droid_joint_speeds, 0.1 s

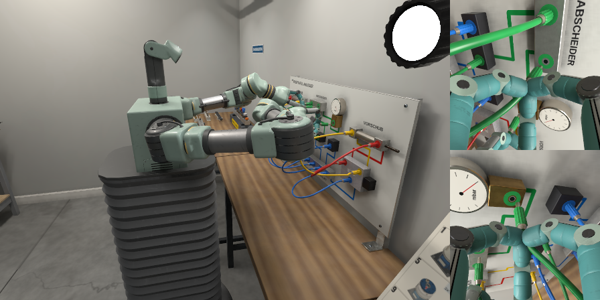R joints 100 38 -92 128 54 -92 -47, 599 -91 342, 93 21 -31, -35 24 -90, 1, tips 0 -10 135, 9 1 132, -7 0 132. L joints 93 18 -70 116 83 -132 -26, 596 27 384, 90 -4 -43, 40 46 80, 0, tips 0 9 135, 7 -1 132, -8 -1 132. Torso joints 395. Base. Camera 95 -955 610, 16 92 -35, 98 -18 -4

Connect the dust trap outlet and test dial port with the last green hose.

[0.07, 0.05, 0.03, -0.10, 0.04, 0.16, -0.15, 0.84, 0.000, 0.000, 0.000, 0.000, 0.000, 0.000, 0.000, 0.000, 0.000, -0.03, 0.02, 0.10, -0.17, -0.15, 0.19, -0.31, 0.84, 0.000, 0.000, 0.000, 0.000, 0.000, 0.000, 0.000, 0.000, 0.000, 0.000, 0.000, 0.000, 0.00]
